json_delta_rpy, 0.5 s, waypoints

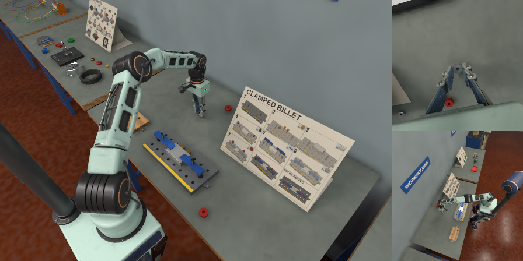R 604 281 45, 0 1 -100, -3 100 0, 25. Base. Camera 13 -418 869, 43 54 -73, 73 -68 -7

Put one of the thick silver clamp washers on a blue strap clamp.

{"arm": {"position": {"x": -92.6, "y": -9.0, "z": 48.3}, "rotation": {"roll": -0.2, "pitch": 0.1, "yaw": 31.8}, "grip": 0.00}, "base": {"forward": -0.1, "left": 0.0, "turn_left": 0.0}}
